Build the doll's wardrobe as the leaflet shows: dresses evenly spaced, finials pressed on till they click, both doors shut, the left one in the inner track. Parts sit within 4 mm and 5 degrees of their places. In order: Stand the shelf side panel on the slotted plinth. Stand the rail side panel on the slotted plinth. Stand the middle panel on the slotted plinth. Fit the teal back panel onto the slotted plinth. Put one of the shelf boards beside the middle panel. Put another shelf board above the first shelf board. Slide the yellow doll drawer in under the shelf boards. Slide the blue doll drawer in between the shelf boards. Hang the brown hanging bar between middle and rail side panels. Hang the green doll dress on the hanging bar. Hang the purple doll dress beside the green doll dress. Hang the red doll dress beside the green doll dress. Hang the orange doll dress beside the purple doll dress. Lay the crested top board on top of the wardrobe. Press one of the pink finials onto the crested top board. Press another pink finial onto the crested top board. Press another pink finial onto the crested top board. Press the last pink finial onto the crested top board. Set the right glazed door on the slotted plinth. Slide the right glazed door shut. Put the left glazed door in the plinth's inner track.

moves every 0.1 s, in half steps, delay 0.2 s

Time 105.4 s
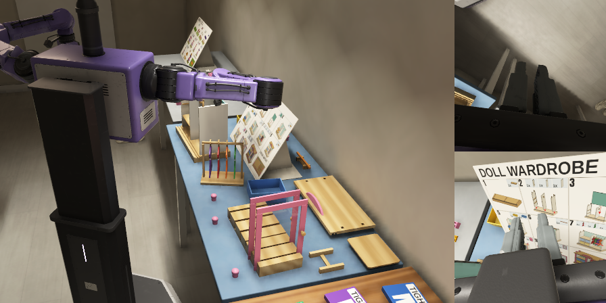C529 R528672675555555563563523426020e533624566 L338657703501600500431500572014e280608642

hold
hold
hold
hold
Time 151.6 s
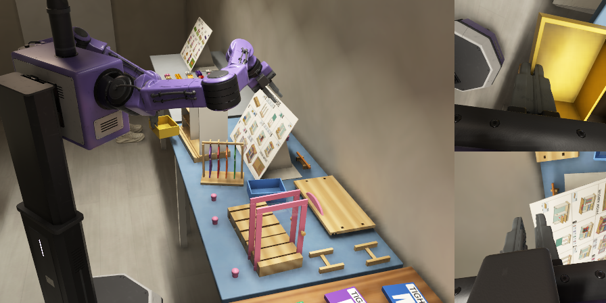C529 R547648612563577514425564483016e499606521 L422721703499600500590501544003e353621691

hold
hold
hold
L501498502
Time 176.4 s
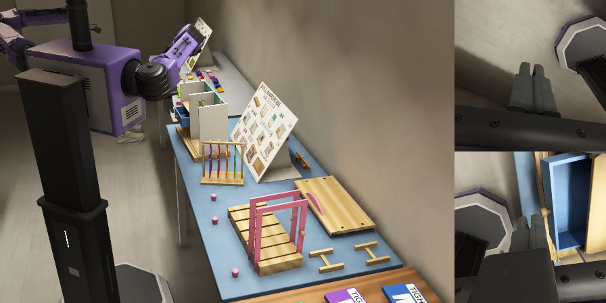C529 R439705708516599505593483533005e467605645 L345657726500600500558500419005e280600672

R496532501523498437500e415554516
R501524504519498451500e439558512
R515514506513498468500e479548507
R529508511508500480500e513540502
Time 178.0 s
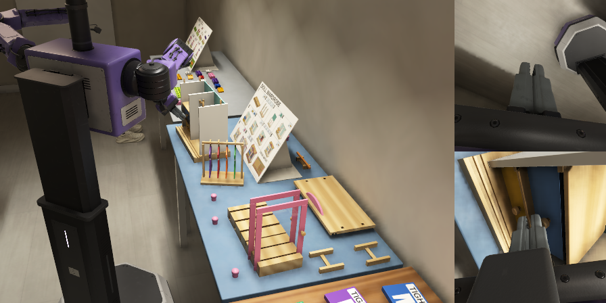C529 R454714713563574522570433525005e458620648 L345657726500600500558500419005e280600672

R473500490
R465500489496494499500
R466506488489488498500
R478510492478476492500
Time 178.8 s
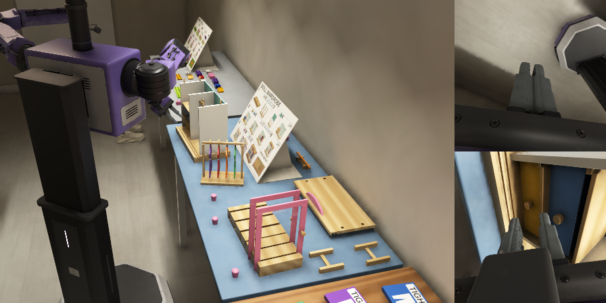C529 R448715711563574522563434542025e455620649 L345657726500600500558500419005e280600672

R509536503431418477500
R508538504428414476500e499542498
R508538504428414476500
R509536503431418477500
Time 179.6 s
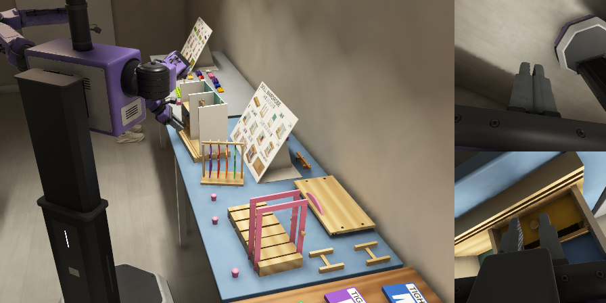C529 R451726712563575522486482597025e455631648 L345657726500600500558500419005e280600672

R514510504483478493500
R514504504
hold
R503500501498498501500
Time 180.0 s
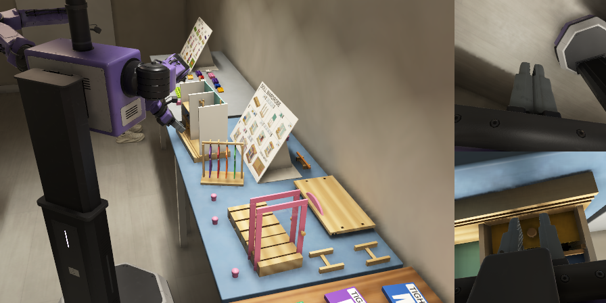C529 R452729713563574522467499595025e454634648 L345657726500600500558500419005e280600672

hold
R500500500
hold
hold
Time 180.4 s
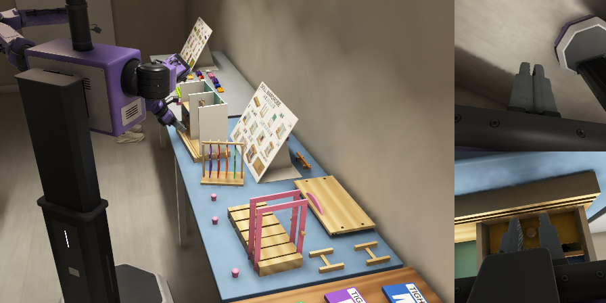C529 R453729713563575522466501594025e455634648 L345657726500600500558500419005e280600672

R506500500
R513500502
R518500502
R518500504502500499500e512506498
R514500504
hold
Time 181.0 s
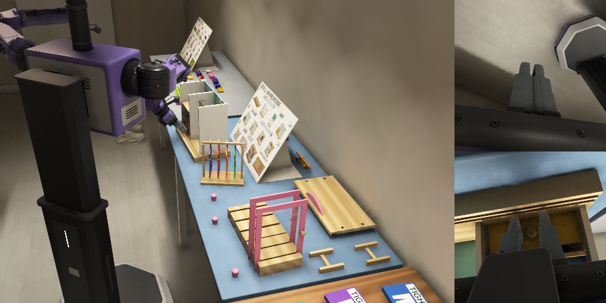C529 R454729713563575522466501594025e455634647 L345657726500600500558500419005e280600672

hold
hold
hold
R499500498500500500488
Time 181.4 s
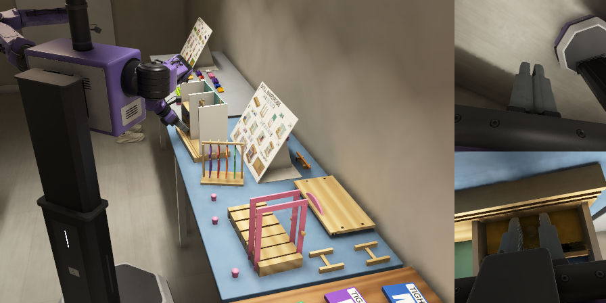C529 R456729714563574523466500594025e457634647 L345657726500600500558500419005e280600672

hold
hold
hold
hold
R497500497
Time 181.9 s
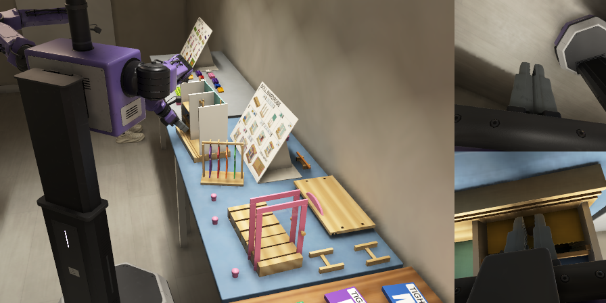C529 R456729713563574523466500594014e457634647 L345657726500600500558500419005e280600672

hold
hold
R497500499500500500509
hold
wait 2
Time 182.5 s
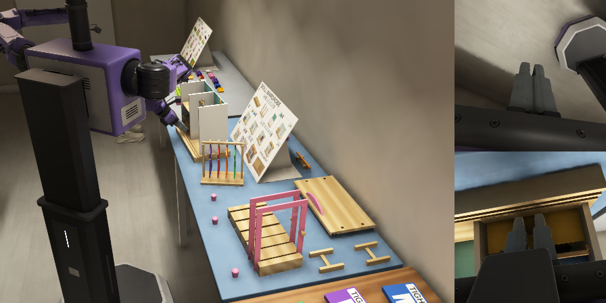C529 R455729713563574523466500594021e457634647 L345657726500600500558500419005e280600672

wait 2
R485494494
R468486487
R449476479501502502500
R440462472501504504500
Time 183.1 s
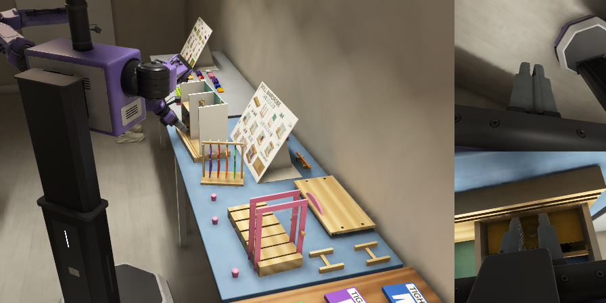C529 R454729713563574523466500594023e456634647 L345657726500600500558500419005e280600672

R445438463506508511500e515438506
R457412453512514517500e542408500
R475382443517520526500e568378488
R487362437518526530500e581364473
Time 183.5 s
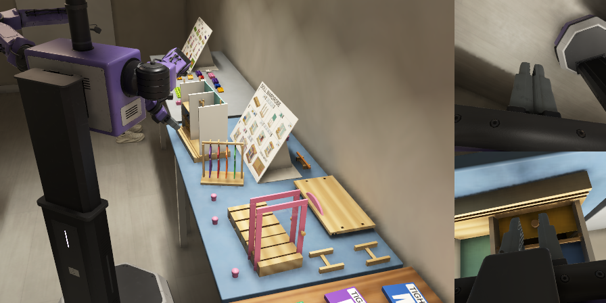C529 R446722708561576523468497595023e455628648 L345657726500600500558500419005e280600672

R502350432520528533500e592360454
R516348429518530534500e598366435
R535350429517530532500e608374413
R552356428515530533500e612392395
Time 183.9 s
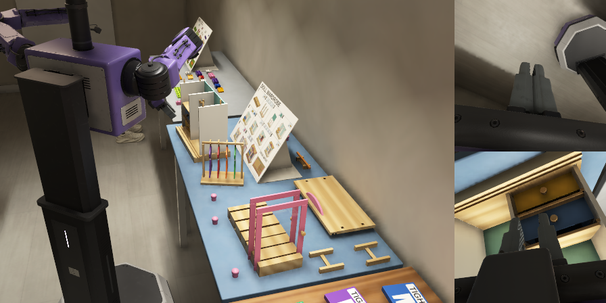C529 R444702699551582524482484597023e467609645 L345657726500600500558500419005e280599673

R569366424513532533500e618410376
R584378417513532533500e622432355
R598396408511532532500e622456336
R606416401511534532500e619486321
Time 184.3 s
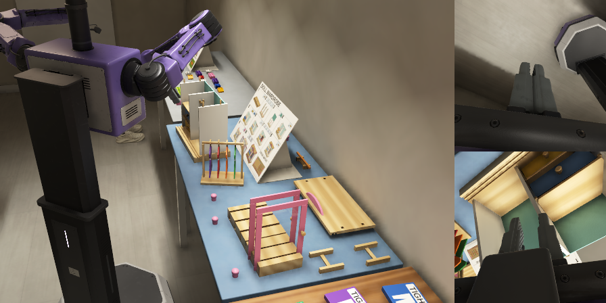C529 R452680688540589524501474597023e484591631 L345657726500600500558500419005e280600672

R615442396509534533500
R620468392507534533500
R619504395507532533500
R611538397505532532500e565610316
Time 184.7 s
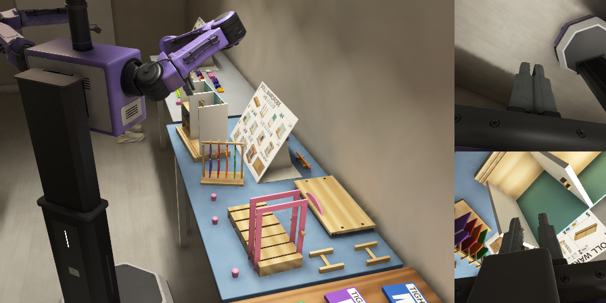C529 R469667673528593523522470593023e504586605 L345657726500600500558500419005e280600672

R593572405503530528500
R571594415502526525500
R545594432502520518500
R525580449500514513500
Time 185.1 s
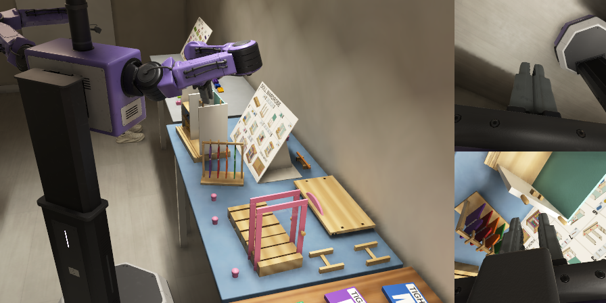C529 R486672658515596523542473587023e516600576 L345656726500600500558500419005e280600672

R511550469501510508500
hold
hold
hold
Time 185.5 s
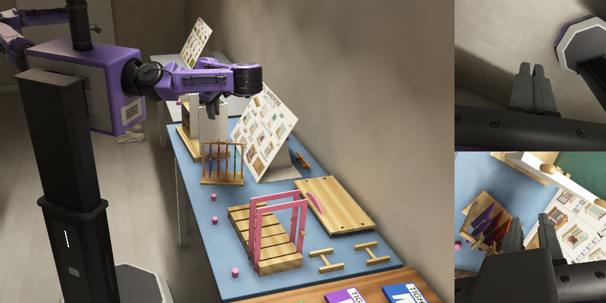C529 R490684650510597522551476583023e517613563 L345657726500600500558500419005e280600672

hold
hold
B500500497
B500500487
B500500473
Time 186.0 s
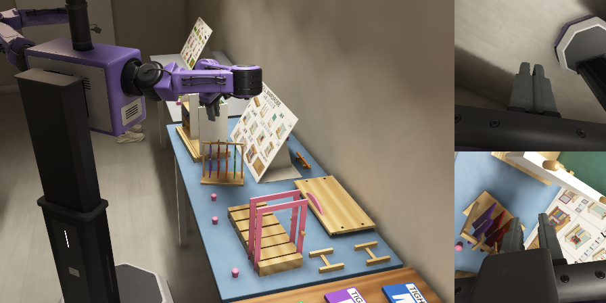C529 R490685650509597522551476582023e517614562 L345657726500600500558500419005e280599672

B500500457
R503502497 L506498498 B500500445
B500500435
R503500497 L504500499 B500500428
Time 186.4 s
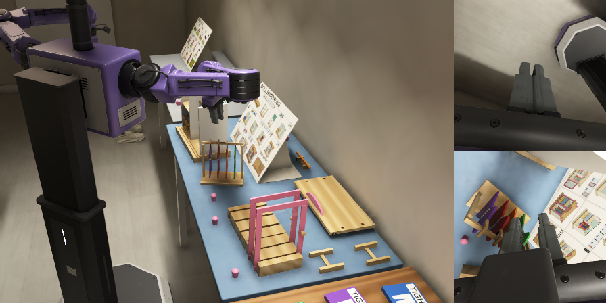C529 R495684641511597521558476578023e515614553 L357657729500600500551500414005e286600679

L502500499 B500500423
B500500422
B500500424
B500500428
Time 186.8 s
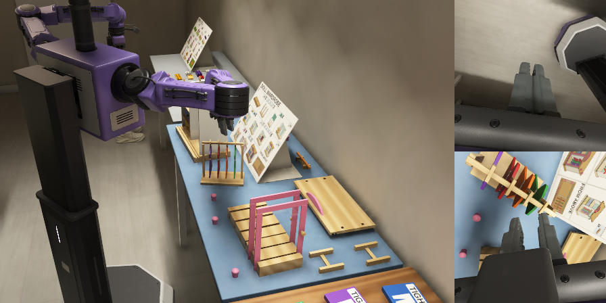C529 R504685616515597518573476564023e505614527 L388657731500600500532500405005e307599697

B500500435
B500500445
R498500501 B500500458
B500500472
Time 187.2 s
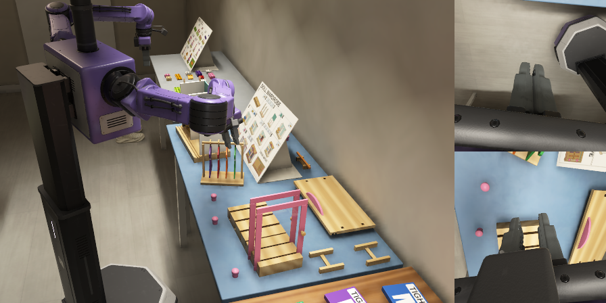C529 R508685591519597515584476548023e490614503 L416657727500600500512500401005e331599710

R499500503 L497500503 B500500487
R499500504 L495500504 B506500504
B517500521
R502500506 B531501539
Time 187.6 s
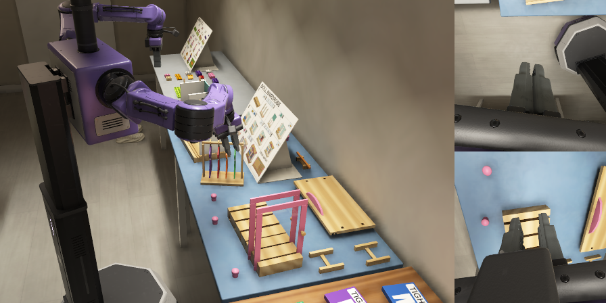C529 R508685582520597514588476542023e482614493 L426657724500600500505500400005e343599714

L504506507 B543502554
R508504510 L505506509 B553503566
B558504570
B559504571
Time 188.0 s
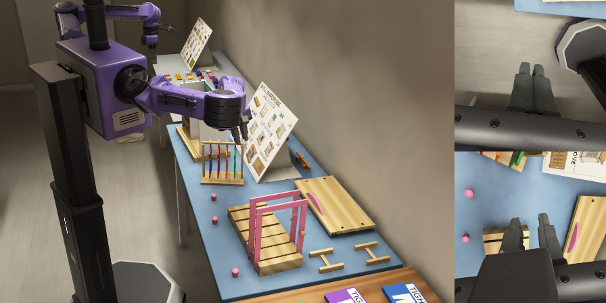C529 R518684605518597516582476552023e500614510 L420656736500600500517500401005e339600716

R496498501 B555503565
B547503556
R497498497 B536502544
B522501528
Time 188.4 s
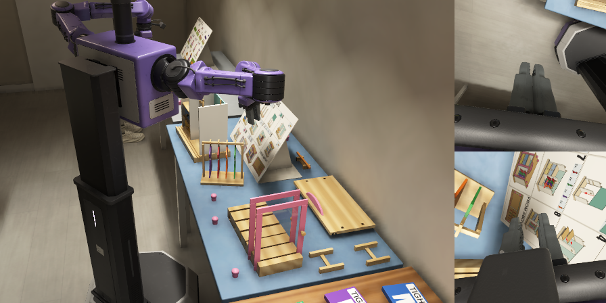C529 R530685647514597519570477567023e532613550 L408657756500600500536500407005e332600719

L497496492
R496496489 L499496492
hold
hold
